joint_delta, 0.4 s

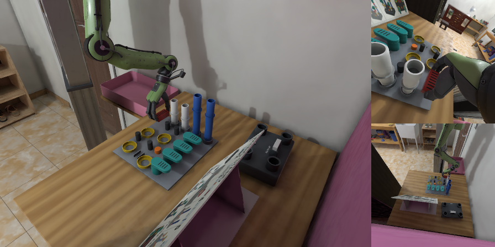R joints -21 18 94 -105 165, 172 -353 62, 9 -13 -99, -94 -34 -4, 61, tips 15 8 124, 24 84 125, 7 85 125, -10 43 55. Torso joints 933. Base. Camera -123 -1153 662, 37 70 -61, 89 -46 0

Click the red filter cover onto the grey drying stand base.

R522475552461428485t502528497i499485499m500487498r500500500 B500500500
